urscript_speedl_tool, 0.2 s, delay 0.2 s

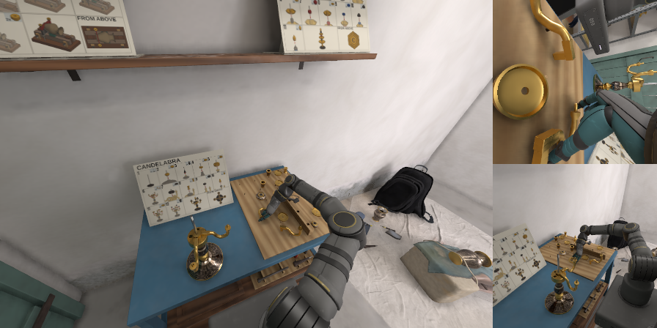R 91 684 521, -40 87 29, -55 3 -83, 56, tips 13 -7 104, 12 86 105, 6 36 63. Base. Camera 708, 0 59 81, 100 0 0

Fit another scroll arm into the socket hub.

speedl(in_tool([0.000, 0.000, 0.000, 0.00, 0.00, 0.00]), a=5)
rq_move(123)
set_thumb([-0.004, 0.022, 0.001])
set_index([0.000, -0.016, 0.000])
set_middle([0.000, 0.000, 0.000])
set_base([0.000, 0.000, 0.00])
